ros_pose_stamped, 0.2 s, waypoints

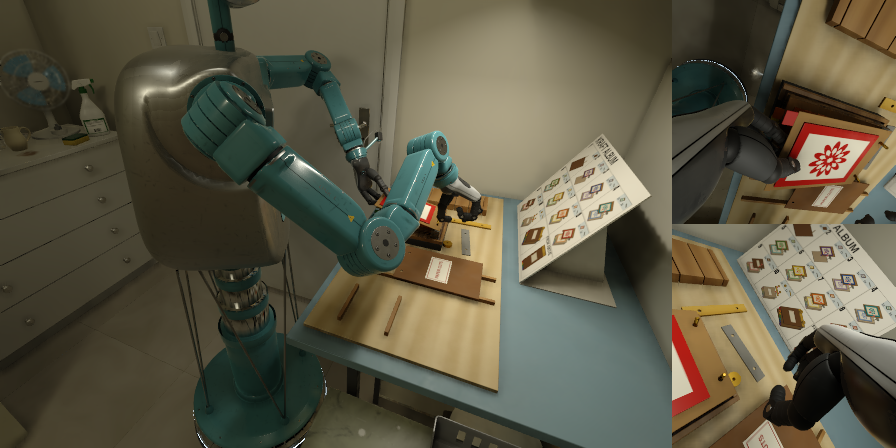R 556 -139 105, -1 0 -100, 98 -19 -1, 13, tips 17 27 107, 18 67 108, 6 43 74. L 438 49 101, 43 -86 -27, 17 -21 96, 4, tips 16 -37 124, 22 -56 125, 1 -56 125. Base. Camera 111 -770 540, 18 83 -52, 98 -22 -1
right_pose: {position: {x: 0.5561, y: -0.1390, z: 0.1049}, orientation: {x: -0.770, y: -0.638, z: 0.003, w: 0.004}}
right_gripper: {position: 0.0131}
right_thumb: {thumb_x: 0.0174, thumb_y: 0.0269, thumb_z: 0.1069}
right_index: {index_x: 0.0178, index_y: 0.0666, index_z: 0.1079}
right_middle: {middle_x: 0.0064, middle_y: 0.0435, middle_z: 0.0742}
left_pose: {position: {x: 0.4379, y: 0.0489, z: 0.1008}, orientation: {x: 0.769, y: 0.204, z: 0.122, w: 0.593}}
left_gripper: {position: 0.0037}
left_thumb: {thumb_x: 0.0156, thumb_y: -0.0373, thumb_z: 0.1244}
left_index: {index_x: 0.0221, index_y: -0.0564, index_z: 0.1252}
left_middle: {middle_x: 0.0010, middle_y: -0.0556, middle_z: 0.1255}
base: {forward: 0.0000, left: 0.0000, turn_left: 0.000}

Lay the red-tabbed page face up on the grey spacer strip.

right_pose: {position: {x: 0.5933, y: -0.1188, z: 0.0849}, orientation: {x: -0.820, y: -0.572, z: 0.001, w: -0.002}}
right_thumb: {thumb_x: 0.0174, thumb_y: 0.0270, thumb_z: 0.1069}
right_index: {index_x: 0.0177, index_y: 0.0659, index_z: 0.1080}
right_middle: {middle_x: 0.0065, middle_y: 0.0431, middle_z: 0.0736}
left_pose: {position: {x: 0.4364, y: 0.0499, z: 0.0984}, orientation: {x: 0.795, y: 0.207, z: 0.112, w: 0.559}}
left_gripper: {position: 0.0166}
left_thumb: {thumb_x: 0.0156, thumb_y: -0.0303, thumb_z: 0.1244}
left_index: {index_x: 0.0211, index_y: -0.0644, index_z: 0.1252}
left_middle: {middle_x: 0.0021, middle_y: -0.0626, middle_z: 0.1255}
